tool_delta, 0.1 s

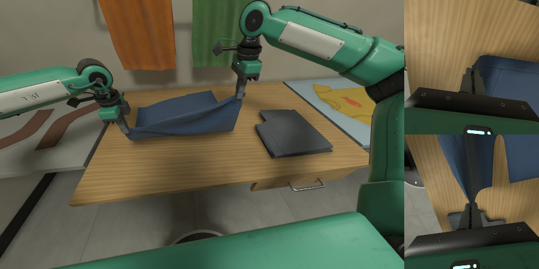R 133 250 442, -1 100 -1, -18 1 98, 2. L -295 362 377, 0 100 -1, -19 0 98, 4. Base. Head -9 46. Camera 1252, 0 72 69, 100 0 0

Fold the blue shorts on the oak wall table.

R501526478499500500498 L501509487500500500499 B500500500
